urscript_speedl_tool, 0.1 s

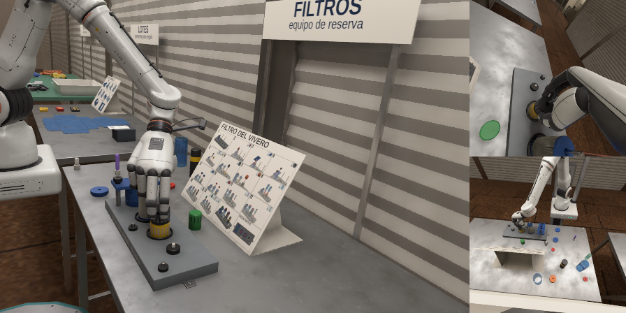R -157 402 807, 0 100 -2, 4 -2 -100, 40, tips 21 36 176, 34 97 178, 9 97 178, -14 61 79, -31 59 72. Base. Camera 507, 3 29 96, 100 -9 0

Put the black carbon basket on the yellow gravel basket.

speedl(in_tool([0.000, 0.000, 0.000, 0.04, -0.01, 0.00]), a=5)
rq_move(208)
set_thumb([0.000, 0.000, 0.000])
set_index([0.000, 0.000, 0.000])
set_middle([0.000, 0.000, 0.000])
set_ring([0.000, 0.000, 0.000])
set_little([0.000, 0.000, 0.000])
set_base([0.000, 0.000, 0.00])
